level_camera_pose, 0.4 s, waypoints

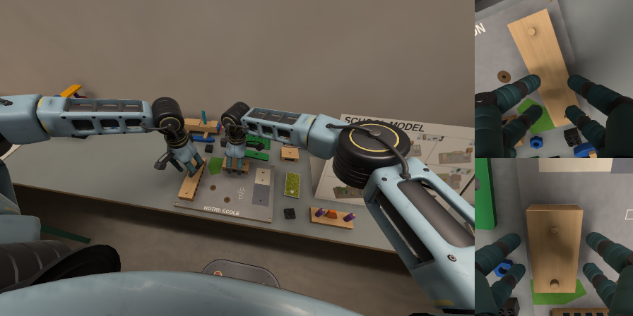R -3 533 370, -1 100 0, -17 0 -99, 64, tips 19 -41 131, 19 40 131, -19 40 131, -19 -40 131. L -164 485 316, 0 100 0, -87 0 50, 26, tips 19 21 131, 19 -21 131, -19 -20 131, -19 21 131. Base. Camera 586, 0 81 59, 100 0 0
R499633342499600500483500401064t500500500i500500500m500500500r500500500 L459621329500600500413500550026t500500500i500500500m500500500r500500500 B500500500

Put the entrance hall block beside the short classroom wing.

R520622348499600500484500401066t500499500i500501500m500501500r500499500 Li500500501m500499500r500501501
